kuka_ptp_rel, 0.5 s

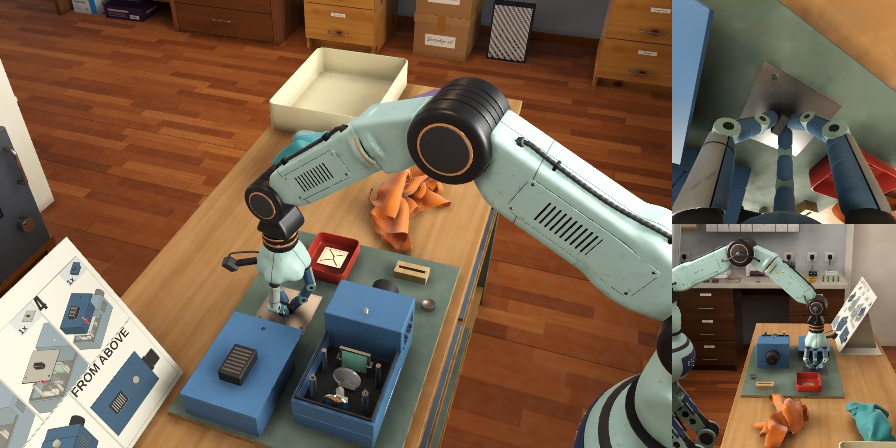R joints 3 49 73 0 50 80, 593 -33 829, -1 0 -100, 11 -99 0, 11, tips 0 -17 146, 10 7 145, -10 7 145. Torso joints 265. Base. Camera 136 634 1679, 36 -68 -64, -89 -45 -2

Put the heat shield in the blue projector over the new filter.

PTP_REL {A1 0.03, A2 -2.52, A3 0.27, A4 -0.01, A5 2.23, A6 -0.01}
GRIP(0.0)
SET_index({index_x 2.1, index_y -0.6, index_z -0.3})
SET_middle({middle_x -2.5, middle_y -2.1, middle_z 0.4})
